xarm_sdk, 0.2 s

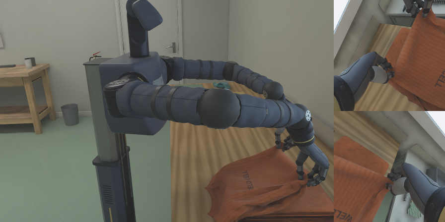R 617 -136 977, -26 -3 -96, 96 12 -26, 4, tips 15 42 123, 21 60 125, 4 61 125, -12 56 122, -27 58 109. L 577 75 976, -25 8 -97, -92 29 26, 2, tips 20 -41 123, 21 -59 126, 4 -57 125, -12 -52 122, -27 -53 110. Base. Camera 405 -955 1490, -25 91 -34, 97 25 -4
right.set_servo_cartesian([617.3, -135.6, 976.7, -164.8, -0.2, 96.8])
right.set_gripper_position(36)
right.move_thumb(14.9, 41.7, 122.6)
right.move_index(21.2, 60.4, 125.3)
right.move_middle(4.0, 61.1, 124.8)
right.move_ring(-12.5, 56.3, 122.0)
right.move_little(-27.2, 57.9, 109.2)
left.set_servo_cartesian([576.6, 74.5, 976.2, 164.9, 0.0, -107.2])
left.set_gripper_position(21)
left.move_thumb(19.5, -41.0, 123.5)
left.move_index(21.0, -59.5, 126.1)
left.move_middle(4.3, -57.2, 125.1)
left.move_ring(-12.4, -52.3, 121.9)
left.move_little(-27.5, -53.5, 109.5)
base.move(0.0, 0.0, 0.0)

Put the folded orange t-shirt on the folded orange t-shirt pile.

right.set_servo_cartesian([634.4, -132.4, 963.1, -165.0, -0.2, 96.8])
right.set_gripper_position(0)
right.move_thumb(17.7, 58.3, 115.3)
right.move_index(20.4, 48.0, 120.6)
right.move_middle(4.2, 56.2, 123.5)
right.move_ring(-12.1, 55.7, 121.6)
right.move_little(-27.1, 57.8, 109.2)
left.set_servo_cartesian([593.9, 77.4, 962.8, 164.6, 0.0, -107.2])
left.set_gripper_position(0)
left.move_thumb(17.6, -59.9, 115.0)
left.move_index(20.3, -45.3, 121.0)
left.move_middle(4.6, -51.0, 122.2)
left.move_ring(-12.3, -52.4, 121.6)
left.move_little(-27.4, -53.4, 109.5)
